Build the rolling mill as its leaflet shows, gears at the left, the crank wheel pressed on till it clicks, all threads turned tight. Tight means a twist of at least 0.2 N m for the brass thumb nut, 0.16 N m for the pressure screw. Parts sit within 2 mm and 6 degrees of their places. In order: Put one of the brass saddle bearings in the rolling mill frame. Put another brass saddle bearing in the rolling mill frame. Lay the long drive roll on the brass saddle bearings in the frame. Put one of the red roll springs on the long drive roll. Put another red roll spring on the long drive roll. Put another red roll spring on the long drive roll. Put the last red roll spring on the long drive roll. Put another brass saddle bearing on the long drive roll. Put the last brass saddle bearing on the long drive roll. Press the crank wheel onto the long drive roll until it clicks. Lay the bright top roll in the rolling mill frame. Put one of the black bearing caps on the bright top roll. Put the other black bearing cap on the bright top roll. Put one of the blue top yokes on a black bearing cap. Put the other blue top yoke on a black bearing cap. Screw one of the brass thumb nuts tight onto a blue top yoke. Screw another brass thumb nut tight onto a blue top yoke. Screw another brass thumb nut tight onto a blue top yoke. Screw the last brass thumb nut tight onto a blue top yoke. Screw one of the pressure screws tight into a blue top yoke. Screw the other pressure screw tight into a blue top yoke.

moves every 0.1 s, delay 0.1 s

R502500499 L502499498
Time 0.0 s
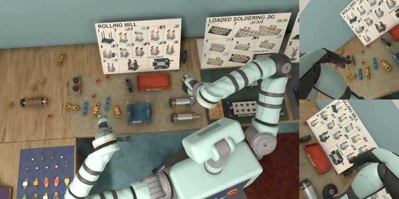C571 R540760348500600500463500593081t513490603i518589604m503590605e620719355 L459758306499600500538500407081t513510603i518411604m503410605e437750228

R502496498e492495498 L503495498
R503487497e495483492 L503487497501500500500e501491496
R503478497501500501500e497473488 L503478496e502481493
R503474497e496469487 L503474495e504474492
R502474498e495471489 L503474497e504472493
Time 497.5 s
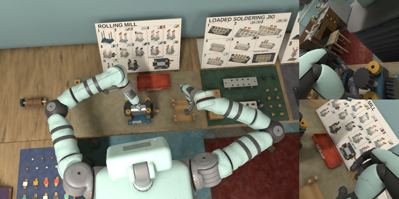C571 R541787351500600499457501590023t513515590i513564592m505537562e619754302 L481798344500600500425500566018t513482590i514439591m505464562e404762325

L500498498
hold
hold
hold
L492499506t499505500i499496500
L486499511
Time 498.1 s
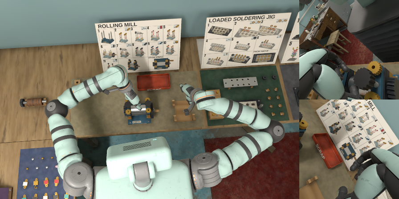C571 R541787351500600499457501590023t513515590i513564592m505537562e619754302 L482798344500600500425500566018t514482590i514439591m505464562e404762325

L489499508t500504500
L495498502500499500500
L497498497500495500500i500499500
L496499495501490500500
L495499493501486500500e484498492
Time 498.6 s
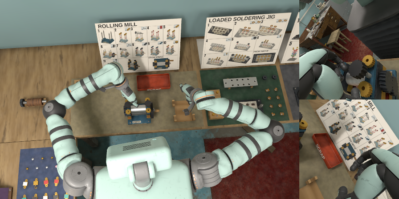C571 R541787351500600499457501590023t513515590i513564592m505537562e619754302 L477798347500600500423500564025t513487590i513435591m505464562e402762324

L494498492500483500500
L493498493500482500500
L494499494500482500500
L496499496499483499500
L498499498500483499500
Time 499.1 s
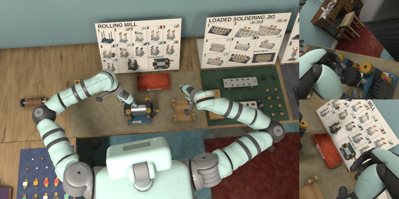C571 R541787351500600499457501590023t513515590i513564592m505537562e619754302 L475798344499600500407499537025t513487590i513434591m505464562e392761318

L499498498500482500500
L499498498500482500500
L499499499500483500500
L499499499500483500500
L500498499500482500500
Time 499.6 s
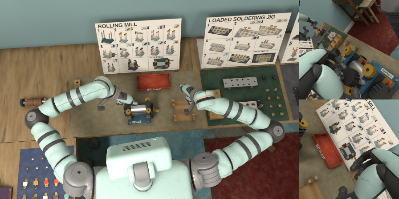C571 R541787351500600499457501590023t513515590i513564592m505537562e619754302 L474798344500600500400500504025t513487590i513434591m505464562e386759314

L500498499500482500500
L499499499500483500500
L499499499500483499500
L499498499500483500500
L500498499500484500500
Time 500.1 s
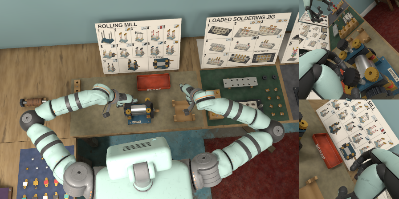C571 R541787351500600499457501590023t513515590i513564592m505537562e619754302 L474798344500600500405500470025t513487590i513434591m505464562e383756312

L500499499501487500500
L500499499501491500500
hold
L499498498500499500500
hold
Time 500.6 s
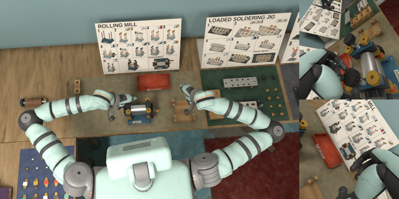C571 R541787351500600499457501590023t513515590i513564592m505537562e619754302 L474798344500600500413500451025t513487590i513434591m505464562e383754312

L500499499
hold
L500499498
L501499497t500499500i500503500
Lt500496500i500505500
hold
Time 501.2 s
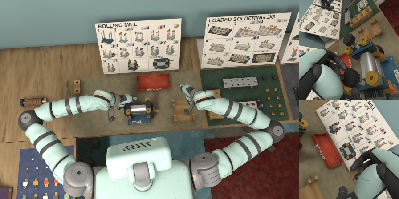C571 R541787351500600499457501590023t513515590i513564592m505537562e619754302 L474798343500600500413500451025t513487590i513435591m505464562e383754312

Li500505500
Li500505500
Lt501498500i501505500
Lt501498500i500500501
Lt501496500i500499500
Lt500497499i501505498
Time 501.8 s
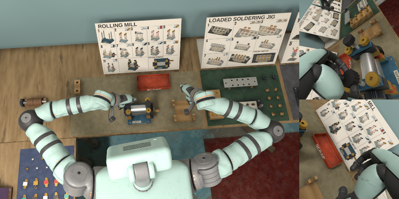C571 R541787351500600499457501590023t513515590i513564592m505537562e619754302 L475798343500600500413500451017t514482590i514441592m505464562e383754312

Lt500488496i502514493m500500498
Lt502481492i504521488m500500497
Lt502479491i504522487
L500498498500502500500t503478490i505522487m500500497
L500498498500507500500m500500497
L500499498500513500500t502478490
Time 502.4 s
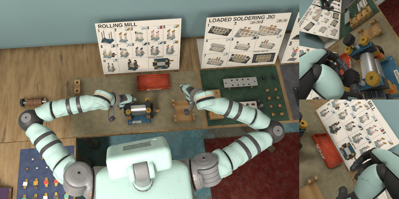C571 R541787351500600499457501590023t513515590i513564592m505537562e619754302 L474798344500600500412500452014t515480590i515443591m505464559e383754312

L500499498500516500500m500500497
L501499498500516500500
L501499497500510499500
Li505523486m500499498
L500499497500501500500
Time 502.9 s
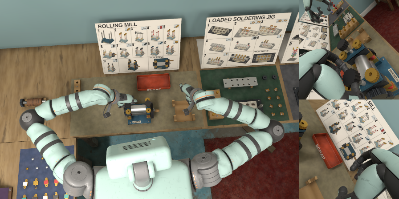C571 R541787351501600499457501590023t513515590i513564592m505537562e619754302 L474798344500600500404500474014t517479591i514443592m505464555e384756312

hold
hold
L500499497500508500500
L500499497500515500500
L501499497500517500500t498478489m500499499
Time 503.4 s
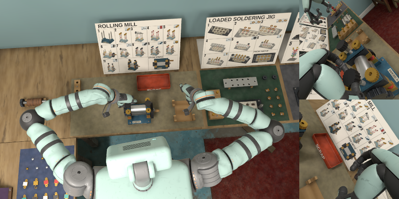C571 R541787351500600499457501590023t513515590i513564592m505537562e619754302 L474798344500600500402500479014t517479591i514443592m505463553e384756313

L501499497500516500500
L500499497500510500500
hold
hold
L500499497500508500500
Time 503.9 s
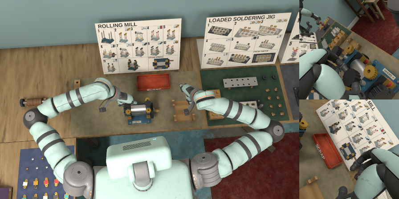C571 R541787351500600499457501590023t513515590i513564592m505537562e619754302 L475798344500600500400500499014t518479591i514443592m505462553e386757314

L500499497500515500500
L500499497500517500500
L500499497500517500500
L500499497501511500500t496479488i505523485
hold
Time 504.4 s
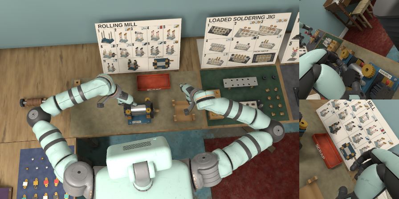C571 R541787351500600499457501590023t513515590i513564592m505537562e619754302 L475798344500600499402500521014t519479591i514443592m505462553e389759316

hold
L499499497500508500500
L500499497500515500500
L500499498500518500500
L499499498500517500500t493478488
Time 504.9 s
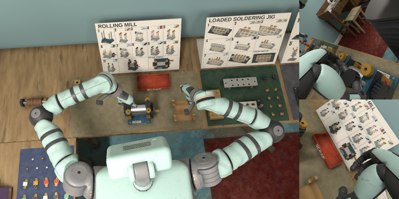C571 R541787351500600499457501590023t513515590i513564592m505537562e619754302 L475798343500600500406500533014t520479591i514443592m505462553e391760318

L499499498500511500500
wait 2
Lt497483492i504519489
Lt497494498i501507498
Lt500501500i500499500
Lt500502500
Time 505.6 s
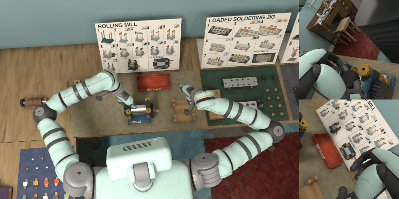C571 R541787351500600499457501590023t513515590i513564592m505537562e619754302 L475798343499600500412500547014t521479591i514443592m505462553e394760320

Lt500503500i500498500
Lt499503500i499498500
Lt498505500i499494500m500501501
L500499498t496506500i499491499m500501505
Lt495505500i500494499m500502506
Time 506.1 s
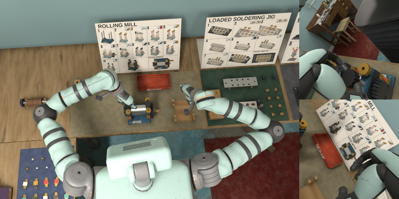C571 R541787351500600499457501590023t513515590i513564592m505537562e619754302 L475798343499600500412500548021t520484591i513438592m505462553e394760320

Lt495502499i500498499m500501506
Lm500500505
Lm500500504
Lt499500500
hold
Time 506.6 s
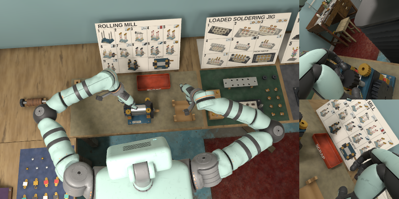C571 R541787351500600499457501590023t513515590i513564592m505537562e619754302 L475798343499600500412500548026t514487590i513434591m505464562e394760320

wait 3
L500498498
hold
L500499499
hold
hold
L499486499
L498474498
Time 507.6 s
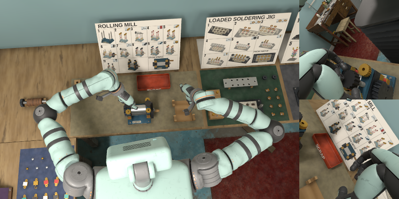C571 R541787351500600499457501590023t513515590i513564592m505537562e619754302 L475798343499600500412500548026t514487590i513434591m505464562e394760320

L491475497500497500500
L482481495500494500500t499503500i499497500
L469486493500489500500t499505501i499495501
L458488492500485500500
L452488490500483500500t500503501i500498501
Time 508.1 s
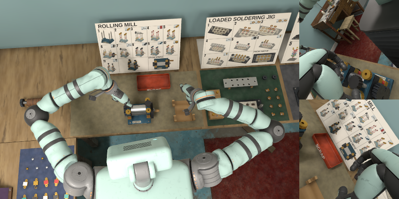C571 R541787351500600499457501590023t513515590i513564592m505537562e619754302 L467787341499600500408499539029t513489591i513432592m505464562e386753315

L450488489499483500500
L452488490499483500500
L456489491499484500500
L465491492499487501500
L475494494500491501500
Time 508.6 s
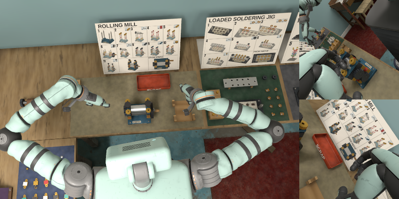C571 R541787351500600499457501590023t513515590i513564592m505537562e619754302 L442781336500600500400500508033t513492592i513430593m505464562e367745290

L487496497500495500500
L496498499
hold
hold
hold
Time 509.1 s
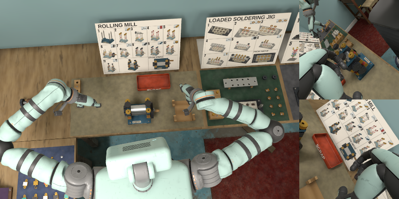C571 R541787351501600499457501590023t513515590i513564592m505537562e619754302 L435780335500600500400500499033t513492592i513430593m505464562e364742282

hold
hold
hold
hold
hold
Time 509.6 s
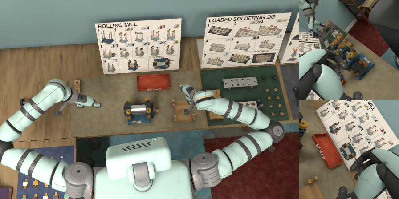C571 R541787351501600499457501590023t513515590i513564592m505537562e619754302 L435780335500600500400500499033t513492592i513430593m505464562e365742282

hold
hold
hold
hold
hold
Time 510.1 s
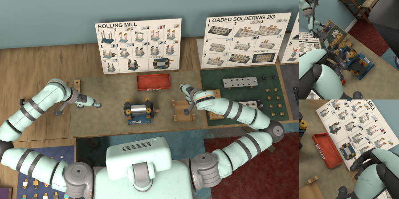C571 R541787351501600499457501590023t513515590i513564592m505537562e619754302 L435780335500600500400500499033t513492592i513430593m505464562e365742282

done
